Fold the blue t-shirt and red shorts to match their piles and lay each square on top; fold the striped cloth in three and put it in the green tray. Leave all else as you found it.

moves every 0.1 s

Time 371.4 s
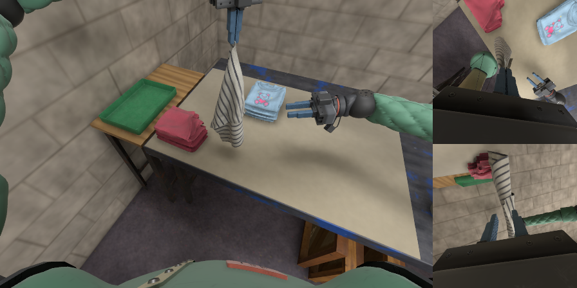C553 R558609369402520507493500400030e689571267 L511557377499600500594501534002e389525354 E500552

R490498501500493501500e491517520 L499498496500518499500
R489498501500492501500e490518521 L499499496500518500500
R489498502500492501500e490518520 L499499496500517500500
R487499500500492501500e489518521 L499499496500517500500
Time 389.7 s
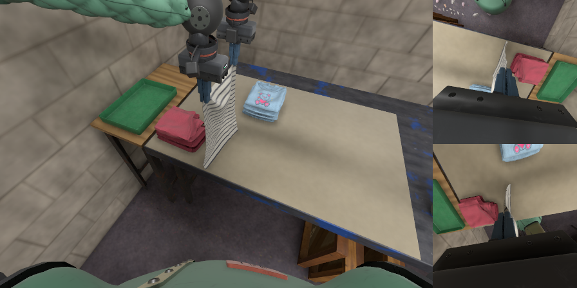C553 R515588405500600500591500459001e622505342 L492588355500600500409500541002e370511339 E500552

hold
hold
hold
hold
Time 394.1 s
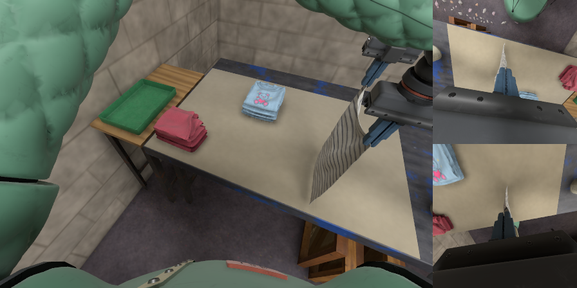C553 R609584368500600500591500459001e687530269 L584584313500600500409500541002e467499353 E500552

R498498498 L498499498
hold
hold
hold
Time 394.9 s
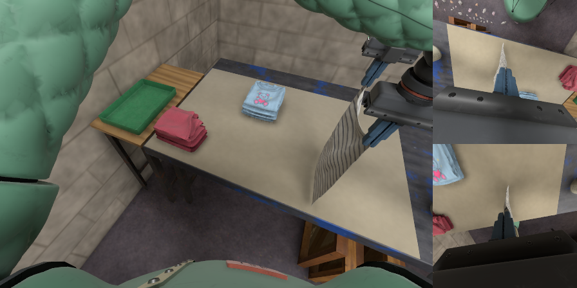C553 R608584368500600500591500459001e687530269 L583584313500600500409500541002e467499353 E500552

hold
hold
hold
hold
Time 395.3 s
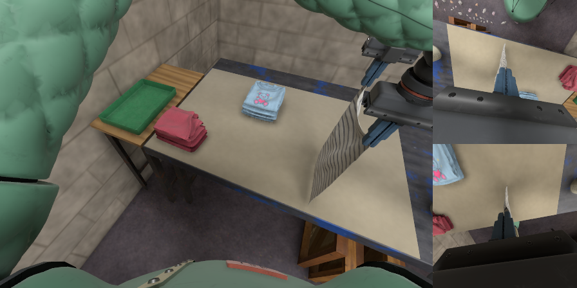C553 R608584368500600500591500459001e687530269 L583584313500600500409500541002e467499353 E500552

hold
hold
hold
hold
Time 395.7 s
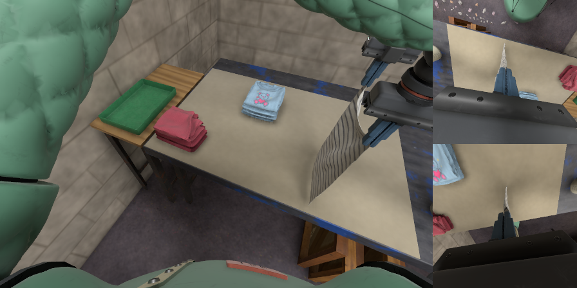C553 R608584368500600500591500459001e687530269 L583584313500600500409500541002e467499353 E500552

hold
hold
hold
hold
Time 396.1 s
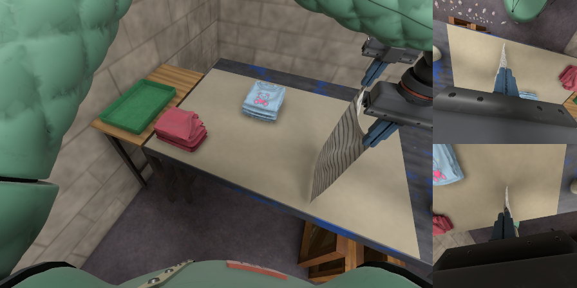C553 R608584368500600500591500459001e687530269 L583584313500600500409500541002e467499353 E500552

hold
hold
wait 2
R497502499 L497503499500500499500
R495507500500500499500 L495507500500500498500
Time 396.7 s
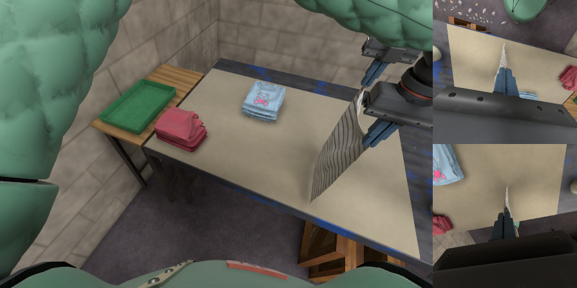C553 R608584368500600500591500459001e687530270 L583584313500600500409500541002e467500353 E500552

R493510502499500498500e495495512 L493510501499500498500e496510505
R492511503499500497500e494493515 L491511502499500498500
R491511503499500497500 L490512502499500497500
R490513502499500497500 L490513502499499497500
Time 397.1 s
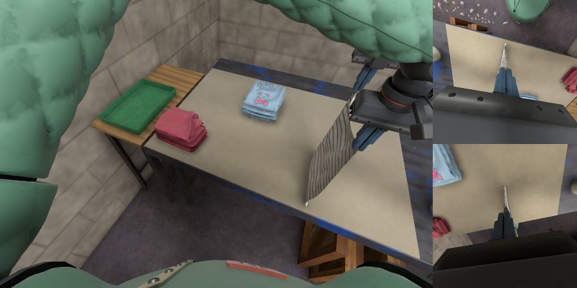C553 R606589369503600499591496459001e685528274 L580589314503600498409504542002e463502355 E500552

R490514503499500497500 L490514502499499497500
R489514503499500497500 L489515502499500497500
R487514504499500497500 L487515504499500497500
R485515504499500497500 L486516505498500497500
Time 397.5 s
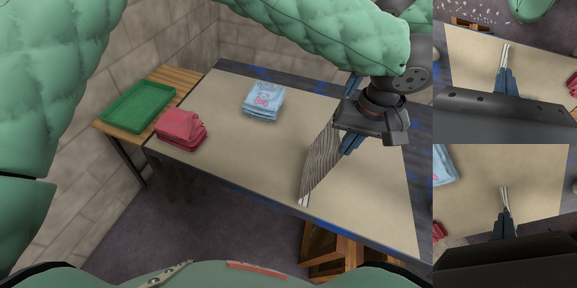C553 R602596371507600497591492459001e682527281 L576596316507600497409508541002e457507358 E500552

R484516506499500497500e487492526 L484516505498500497500
R483517506498500497500e485493529 L483516506498500496500
R481515507498500496500 L481516506499500496500
R480517507498500496500 L480517507499500496500
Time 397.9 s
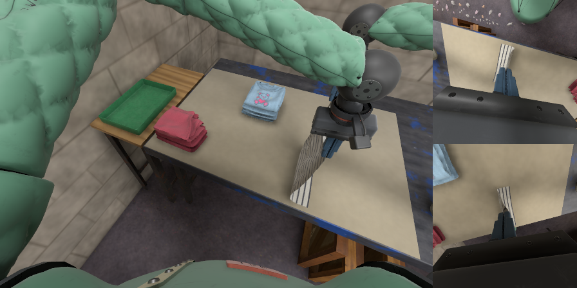C553 R595603374512599494590486459001e677524291 L570603319512599494410514541002e449513361 E500552

R480517507499500496500 L480517508498500496500
R480517507499500496500 L480518507498500496500e475520506
R479518508498500496500 L479519508498500496500
R479519508498499496500 L479519507498500496500
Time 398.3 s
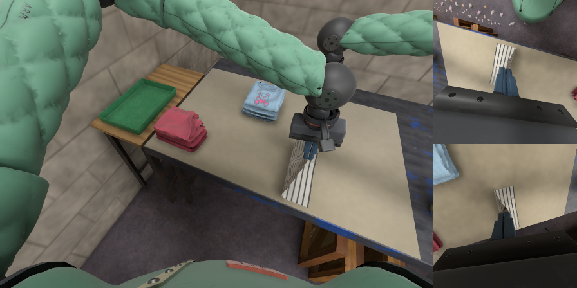C553 R587611378518598492589480459001e670522303 L562611322518598492411519541002e438519363 E500552

R478520508498500496500e474499536 L478521508498500495500
R478520508499500495500 L478520509498500495500
R477520508499500495500 L478521508498500495500
R478521508498500496500 L478521508498499496500
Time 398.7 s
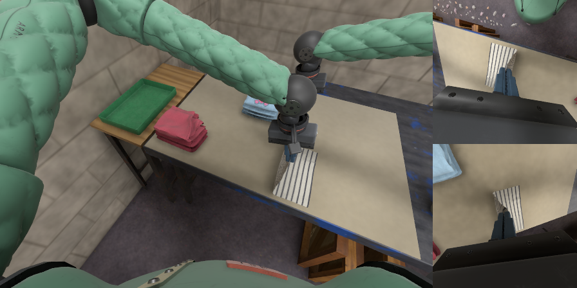C553 R579620381524596489588473460001e660522316 L554620326524596489412527540002e425529364 E500552

R478521509498500496500 L478522508498499496500e469524500
R478522509498500495500 L477522509498500495500e467524498
R477522509498500495500 L477522508498500495500
R477522509498499496500 L477522508498500495500
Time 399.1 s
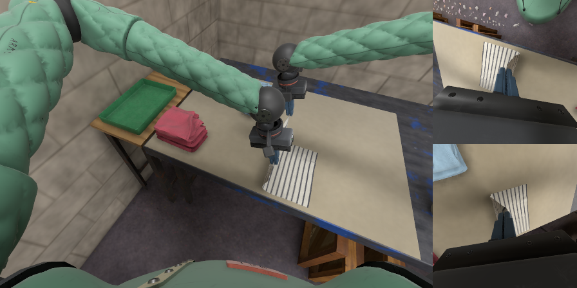C553 R570630386530594486586467461001e649524329 L545630330530594486414533539002e412537363 E500552

R477520508499499496500e466511531 L478522508499500495500
R478520508499500495500e465511530 L478522509499500496500
R478520508498500495500e463514530 L477521508498500496500
R478521509498500496500e466518527 L478520508498500496500
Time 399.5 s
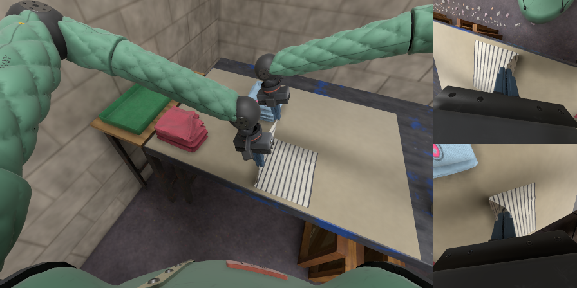C553 R562639389536592483583460462001e637528340 L536639334536592484416539538002e400546360 E500552

R478520509499500496500e465518526 L479521508498500495500
R479520508499500496500e465517524 L480521508498500495500
R480520507498500496500e464517523 L479520508498500495500
R480519507498500496500 L479519508499500496500
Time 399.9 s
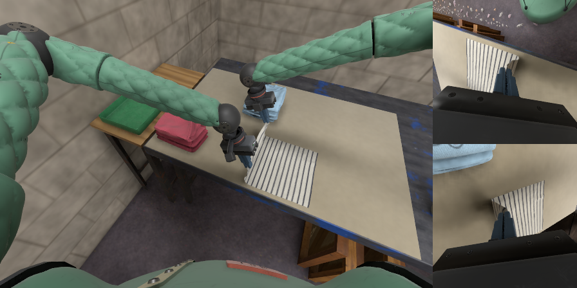C553 R553648393541589481581454463001e624533348 L528648338542589481419546537002e388555356 E500552

R481517508499500496500 L480518507499500496500
R480517507499500496500 L481518507498500496500
R481515507499500496500 L482516507498500496500
R482515507498500496500 L482514507499500497500e481515489
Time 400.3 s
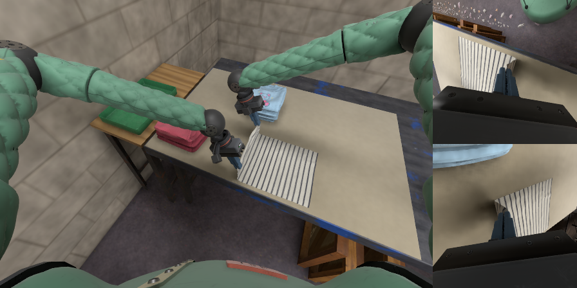C553 R546656396546586479578449464001e613539355 L521656341547586479422551536002e378562351 E500552

R483513507499500497500 L482513506499500497500e483514489
R483512506499499497500 L484512506499500497500e484512490
R484511506 L485512506499500498500e484513490
R485510506499500498500 L485511506499500498500e487515490
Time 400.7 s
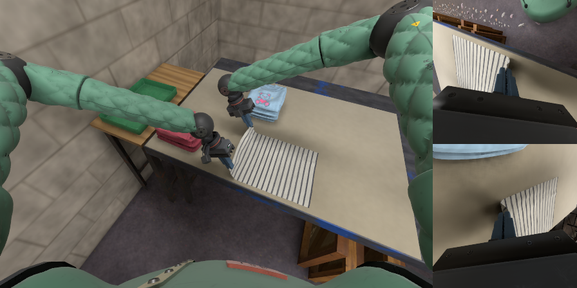C553 R539662400550584477576445466001e603544359 L514662344550584477424555535002e371565347 E500552

R486510506 L485510505499500498500e487513490
R487509505500500498500 L487509505499500498500
R488507505500500498500 L488507504
R489506504499500498500 L489507504499500499500
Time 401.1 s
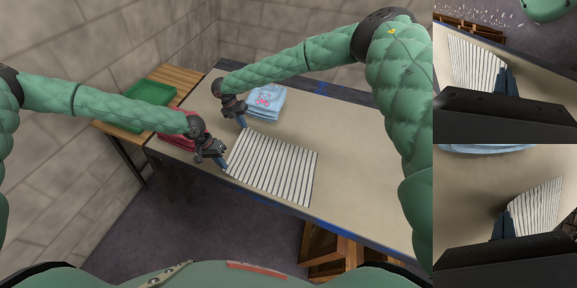C553 R533666402552582476575443466001e595548361 L508666347552582476425557534002e366569343 E500552

R490506503 L490506504
R492504503500500499500 L492505503500500499500
R496502502 L496502501500500499500
hold
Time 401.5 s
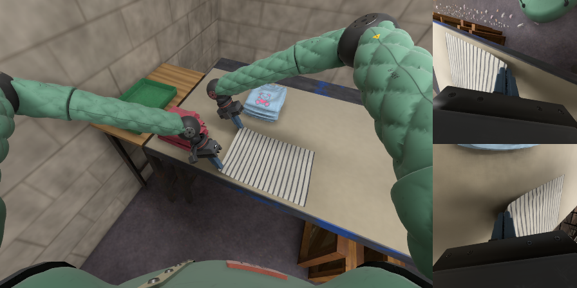C553 R530668404553581476574441466001e591551363 L504669348553581476426559534002e363571340 E500552

hold
hold
hold
hold
